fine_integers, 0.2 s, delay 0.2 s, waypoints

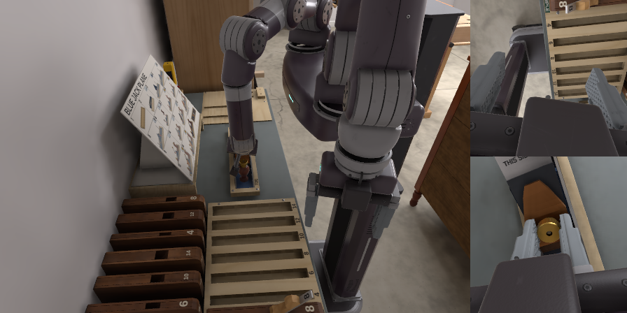R 276 -96 69, 0 -71 -70, -99 11 -11, 26. L 131 444 322, 0 -1 -100, 96 -28 1, 94. Base. Camera 296 759 716, 1 -79 -62, -100 3 -5
27621,-9645,6866,16307,-19121,7928,2602,13074,44449,32226,25018,18822,-78,9400,0,0,0

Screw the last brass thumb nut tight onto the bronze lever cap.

27685,-9689,6873,15133,-20418,8446,21,13080,44356,32179,25113,18702,-80,9400,-11,-14,-1
